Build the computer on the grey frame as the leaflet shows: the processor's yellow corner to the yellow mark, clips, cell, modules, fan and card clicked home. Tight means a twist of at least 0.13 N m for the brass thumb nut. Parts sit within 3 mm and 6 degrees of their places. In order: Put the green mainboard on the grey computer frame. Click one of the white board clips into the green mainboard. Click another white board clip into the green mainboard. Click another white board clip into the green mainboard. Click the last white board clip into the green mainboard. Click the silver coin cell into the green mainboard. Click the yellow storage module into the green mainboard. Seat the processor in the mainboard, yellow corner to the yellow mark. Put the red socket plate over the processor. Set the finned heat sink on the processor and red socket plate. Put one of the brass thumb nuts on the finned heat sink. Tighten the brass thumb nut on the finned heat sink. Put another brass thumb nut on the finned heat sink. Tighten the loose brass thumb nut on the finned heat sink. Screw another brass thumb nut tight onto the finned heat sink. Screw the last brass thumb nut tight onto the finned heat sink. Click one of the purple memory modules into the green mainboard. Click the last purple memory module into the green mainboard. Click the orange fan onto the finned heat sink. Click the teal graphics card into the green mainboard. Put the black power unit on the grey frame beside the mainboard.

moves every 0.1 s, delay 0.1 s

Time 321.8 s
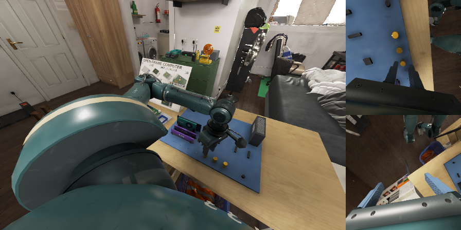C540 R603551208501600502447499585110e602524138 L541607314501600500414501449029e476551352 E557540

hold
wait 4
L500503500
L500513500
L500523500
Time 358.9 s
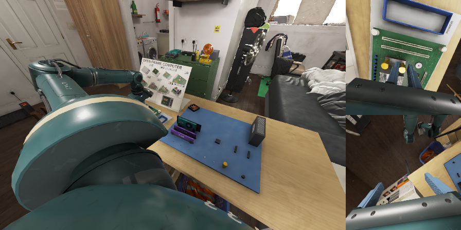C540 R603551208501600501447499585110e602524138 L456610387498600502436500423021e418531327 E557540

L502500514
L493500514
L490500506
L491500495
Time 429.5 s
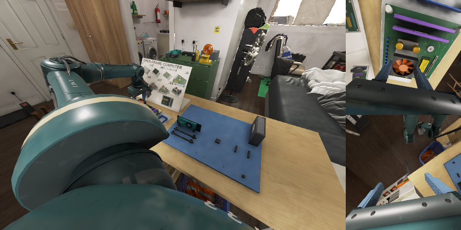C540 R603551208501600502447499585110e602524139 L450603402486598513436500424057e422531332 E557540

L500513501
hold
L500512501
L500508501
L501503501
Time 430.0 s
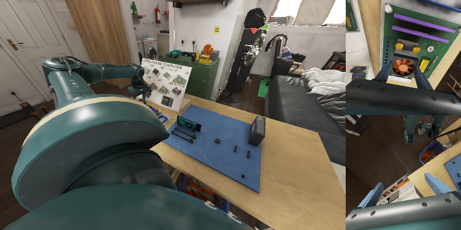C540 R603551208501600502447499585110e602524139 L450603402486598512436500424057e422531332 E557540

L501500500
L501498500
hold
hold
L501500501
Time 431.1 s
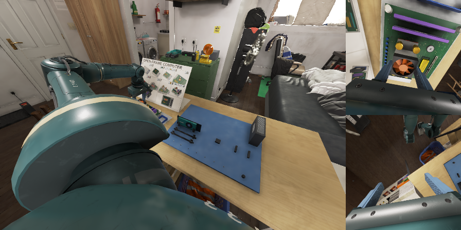C540 R603551208501600502447499585110e602524138 L450603401486598512436500424057e422531331 E557540

hold
hold
hold
hold
L499492500
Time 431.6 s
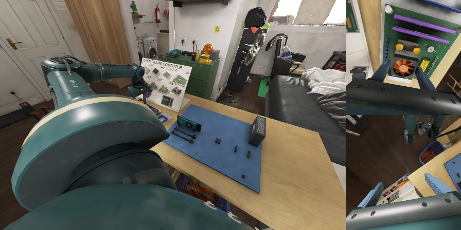C540 R603551208501600502447499585110e602524138 L450604401486598512435500424067e422531331 E557540

L502484499500500500461
L513478493
L525477486499499499500
L537486480498498498500
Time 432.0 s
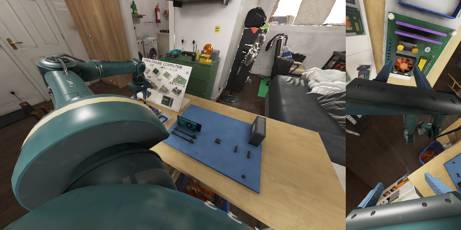C540 R603551208501600502447499585110e602524138 L456595398486598511436500423046e422530330 E557540

L547497476497497497500
L551503474497497497500
L552503473498498497500
L551502473498498497500
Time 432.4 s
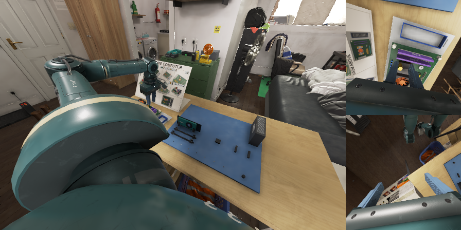C540 R603551208501600501447499585110e602524138 L477595387490599508439500421028e425532334 E557540

L551502473497497497500
L551503474497497497500
L551503473498498497500
L550502474498498496500
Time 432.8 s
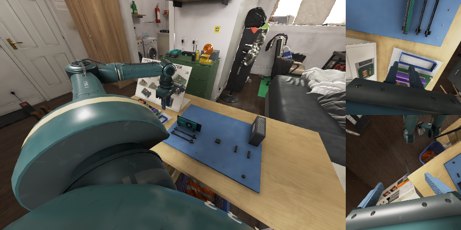C540 R603551208501600501447499585110e602524138 L496596377494600505442500418028e432535339 E557540

L549502474498497496500
L546502477498497497500
L539502481499498498500
L527501486499499498500
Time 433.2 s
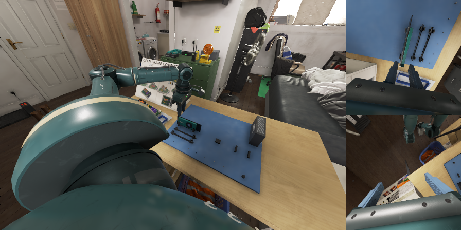C540 R603551208501600501447499585110e602524138 L516597366498600502445501416028e443541346 E557540

L516501491e510501505
L507500496
hold
hold
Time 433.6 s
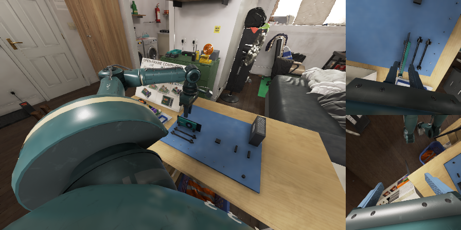C540 R603551208501600502447499585110e602524138 L523597363500600501446501416028e449542348 E557540

hold
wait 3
L499510500
L499519500
L500525500
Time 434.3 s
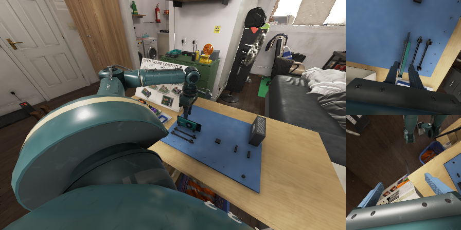C540 R603551208501600502447499585110e602524138 L522600363500600501446501416028e449543348 E557540

L500526500
L500522500
L500515500
L500508501
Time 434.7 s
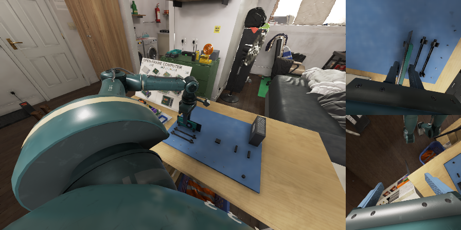C540 R603551208501600502447499585110e602524138 L523609363500600501446501416028e449544348 E557540

hold
hold
L500499500500499500472
hold
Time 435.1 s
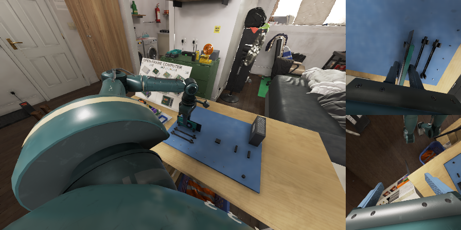C540 R603551208501600502447499585110e602524138 L522611363500600501446501416028e449545348 E557540

hold
hold
L500500500
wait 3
L500499500
L500495500
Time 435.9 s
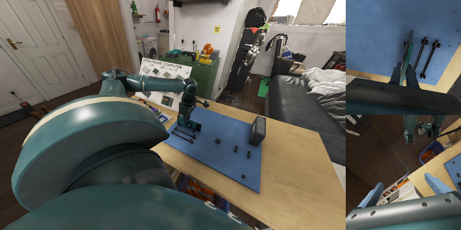C540 R603551208501600502447499585110e602524138 L522611363500600501446501416014e449545348 E557540

L500485500
L498476500
L488468502500501500500
L475467505
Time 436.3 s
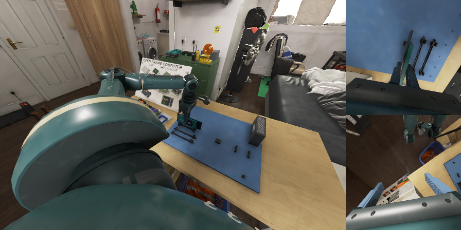C540 R603551208501600502447499585110e602524138 L521603363500600501446501416014e447542347 E557540

L460476509499502500500
L450487510499502500500
L446492511500502500500
L445493511500502500500
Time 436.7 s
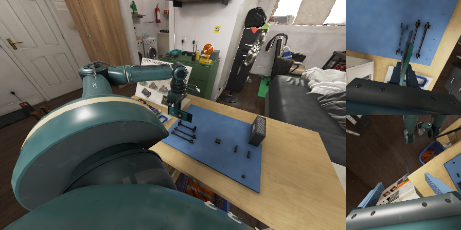C540 R603551208501600502447499585110e602524138 L506595366500600501444500417014e435537341 E557540

L445493511500502500500e467486471
L445492512500502500500
L446492512500502500500
L446493512500502501500
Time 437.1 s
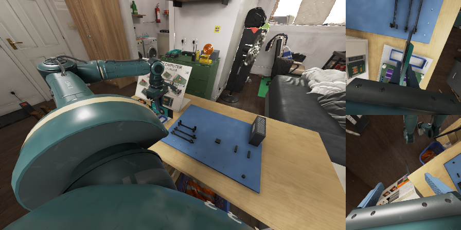C540 R603551208501600502447499585110e602524138 L482592371500600501442501419014e420530329 E557540

L446496511500502501500
L445499511500502500500
L445502512500502500500
L446504512500502501500e490501484
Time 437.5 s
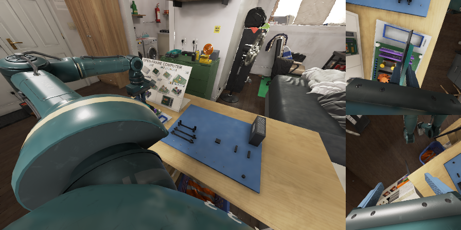C540 R603551208501600502447499585110e602524138 L456590377500600501439500421014e411525316 E557540

L446506512500502501500
L448510511500502500500
L462520508
L478529505501501501500
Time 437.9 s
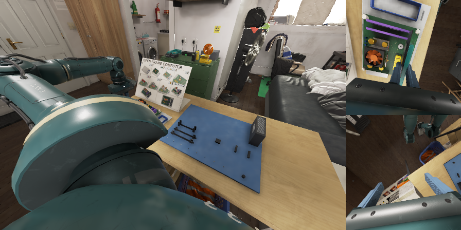C540 R603551208501600502447499585110e602524138 L435593382499600500437500423014e409526312 E557540

L492527503
L498517501
L500507500
hold
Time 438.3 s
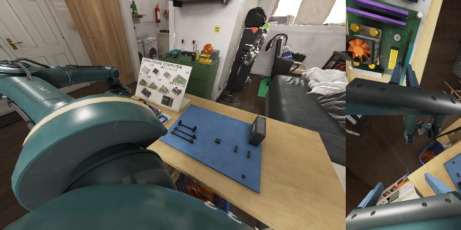C540 R603551208501600502447499585110e602524138 L429603383499600500436499423014e409528313 E557540

hold
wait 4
L500502500
L500505500
L500506500
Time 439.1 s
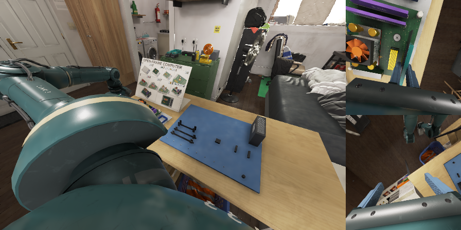C540 R603551208501600502447499585110e602524138 L429604383499600501436500423014e409528313 E557540

L500506500
L500504500
hold
L500502500499500500500
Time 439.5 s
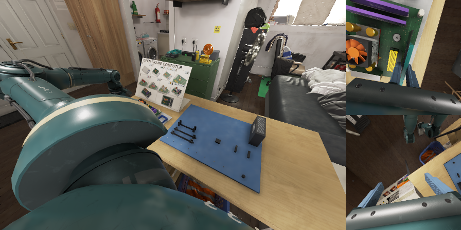C540 R603551208501600502447499585110e602524138 L429606383499600501436500423014e409529314 E557540

hold
L500503499
L500507500
L500511500
L500512500
L501512500
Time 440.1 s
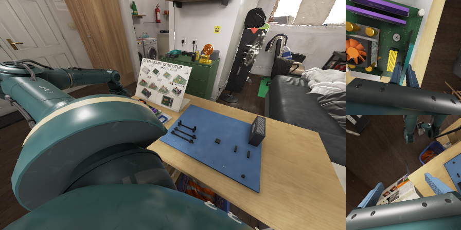C540 R603551208501600502447499585110e602524139 L429607384499600501436500423014e410529315 E557540

L501513500
L501512500
L500508500
L500503500
L501500500
L501498500
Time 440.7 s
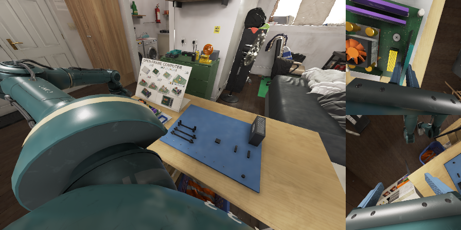C540 R603551208501600502447499585110e602524138 L429606383499600501436500423014e409529314 E557540

hold
hold
L501500500
L501502500
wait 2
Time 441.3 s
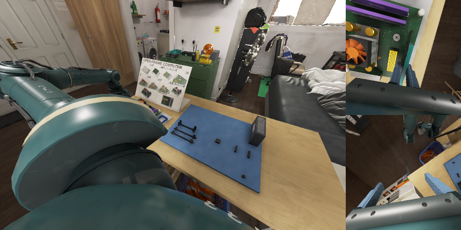C540 R603551208501600502447499585110e602524138 L429606383499600501436500423014e410528314 E557540

L500502500499500500510
L500501500499500500509
hold
hold
